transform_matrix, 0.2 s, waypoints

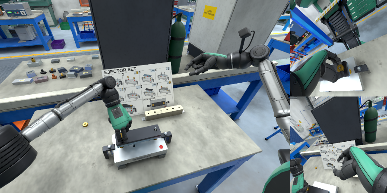R 518 -330 364, 6 84 -54, 100 -8 0, 16, tips 15 25 124, 15 68 125, 6 44 74, -10 40 66, -22 39 60. L 432 -5 149, -1 -1 -100, 96 28 -1, 20, tips 15 -29 124, 24 -64 125, 6 -64 125, -10 -43 56, -22 -42 51. Base. Head -15 39. Camera 94 -23 638, 73 -20 -65, -26 -97 1
right matrix: 0.045 0.997 0.063 0.518 0.542 -0.078 0.837 -0.330 0.839 -0.004 -0.544 0.364; gripper: 0.016; thumb: 0.015 0.025 0.124; index: 0.015 0.068 0.125; middle: 0.006 0.044 0.074; ring: -0.010 0.040 0.066; little: -0.022 0.039 0.060
left matrix: -0.279 0.960 -0.009 0.432 0.960 0.279 -0.012 -0.005 -0.009 -0.012 -1.000 0.149; gripper: 0.020; thumb: 0.015 -0.029 0.124; index: 0.024 -0.064 0.125; middle: 0.006 -0.064 0.125; ring: -0.010 -0.043 0.056; little: -0.022 -0.042 0.051
base: 0.000 0.000 0.000
head: -0.261 0.682

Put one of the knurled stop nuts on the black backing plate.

right matrix: 0.044 0.997 0.063 0.517 0.542 -0.077 0.837 -0.329 0.839 -0.003 -0.544 0.364; gripper: 0.015; thumb: 0.015 0.026 0.124; index: 0.015 0.069 0.125; ring: -0.010 0.040 0.065; little: -0.021 0.039 0.059
left matrix: 0.136 0.991 -0.013 0.431 0.991 -0.136 -0.007 -0.003 -0.008 -0.012 -1.000 0.149; gripper: 0.005; thumb: 0.018 -0.046 0.119; index: 0.022 -0.056 0.122; middle: 0.006 -0.058 0.123; ring: -0.010 -0.042 0.056
head: -0.261 0.680
